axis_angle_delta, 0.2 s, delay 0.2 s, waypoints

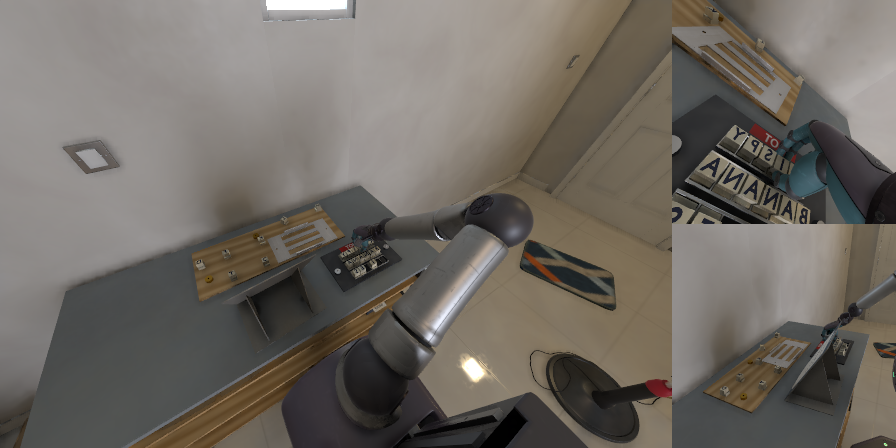R 480 -285 790, 3 0 -100, 100 0 3, 18, tips 14 30 124, 24 63 125, 6 63 125, -10 43 56, -22 42 51. Base. Head -31 44. Camera 11 110 1518, 61 -36 -70, -51 -86 0

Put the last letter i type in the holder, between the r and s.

position: 0.1 0.0 3.6; gripper: 2.5; thumb: 0.0 -0.3 0.0; index: 0.0 0.3 0.0; middle: 0.0 0.3 0.0; ring: 0.0 -0.1 0.0; little: 0.1 0.0 0.0
base: 0.0 0.0 0.0
head: 0.3 -0.1
